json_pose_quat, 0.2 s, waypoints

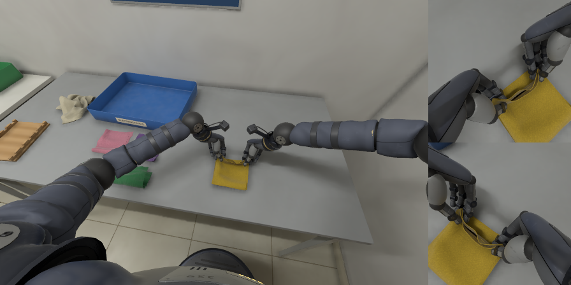R 515 -46 35, -44 30 -85, 89 26 -37, 0, tips 14 38 126, 20 51 126, 4 51 126, -12 47 122, -28 49 109. L 512 52 37, -44 -30 -85, -89 26 37, 0, tips 16 -42 122, 21 -55 125, 4 -54 125, -12 -50 122, -27 -52 109. Base. Head 10 52. Camera 124 13 642, 60 11 -79, 17 -98 0
{"right": {"position": [0.515, -0.046, 0.035], "rotation": [0.275, -0.609, -0.744, 0.026], "gripper": 0.000, "thumb": [0.014, 0.038, 0.126], "index": [0.020, 0.051, 0.126], "middle": [0.004, 0.051, 0.126], "ring": [-0.012, 0.047, 0.122], "little": [-0.028, 0.049, 0.109]}, "left": {"position": [0.512, 0.052, 0.037], "rotation": [0.277, 0.610, -0.743, -0.022], "gripper": 0.000, "thumb": [0.016, -0.042, 0.122], "index": [0.021, -0.055, 0.125], "middle": [0.004, -0.054, 0.125], "ring": [-0.012, -0.050, 0.122], "little": [-0.027, -0.052, 0.109]}, "base": [0.000, 0.000, 0.000], "head": [0.175, 0.909]}

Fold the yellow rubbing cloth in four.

{"right": {"position": [0.519, -0.050, 0.035], "rotation": [0.270, -0.609, -0.746, 0.022], "thumb": [0.017, 0.060, 0.118], "index": [0.019, 0.038, 0.121], "middle": [0.004, 0.045, 0.123], "ring": [-0.012, 0.046, 0.122]}, "left": {"position": [0.516, 0.054, 0.036], "rotation": [0.273, 0.606, -0.747, -0.019], "gripper": 0.001, "thumb": [0.017, -0.053, 0.118], "index": [0.020, -0.047, 0.122], "middle": [0.004, -0.052, 0.123], "ring": [-0.013, -0.051, 0.122]}, "base": [0.000, 0.000, -0.001], "head": [0.177, 0.909]}
